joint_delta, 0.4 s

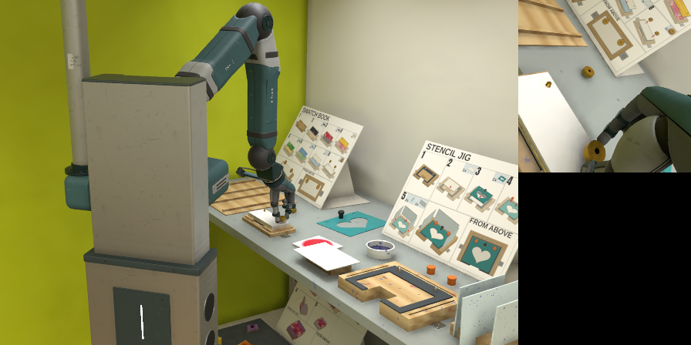R joints 25 46 134 -38 0, 447 -160 40, 0 0 -100, 91 -41 0, 14, tips 16 26 125, 15 66 125, 6 45 69. Torso joints 696. Base. Camera -1297 -591 683, 92 27 -27, 28 -96 0

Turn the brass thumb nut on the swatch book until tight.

R500500500500500491t483508500i517494500m500500499 B500500500
